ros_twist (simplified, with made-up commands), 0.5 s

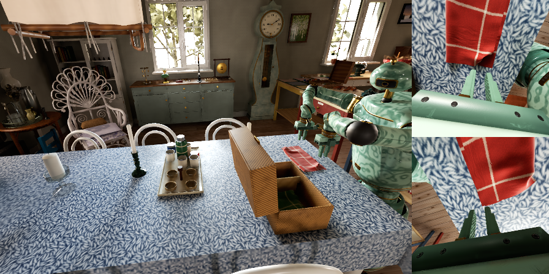R 429 -205 68, 1 0 -100, 98 19 0, 20. L 390 57 99, 1 -1 -100, -97 -26 -1, 20. Base. Camera 857 1073 683, 16 -88 -44, -99 -17 -3

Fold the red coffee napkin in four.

right_twist: {linear: {x: 0.056, y: 0.014, z: 0.067}, angular: {x: 0.01, y: 0.00, z: -0.35}}
right_gripper: {position: 0.020}
left_twist: {linear: {x: 0.010, y: 0.010, z: 0.012}, angular: {x: 0.00, y: 0.00, z: 0.00}}
left_gripper: {position: 0.020}
cmd_vel: {linear: {x: 0.000, y: 0.000}, angular: {z: 0.000}}
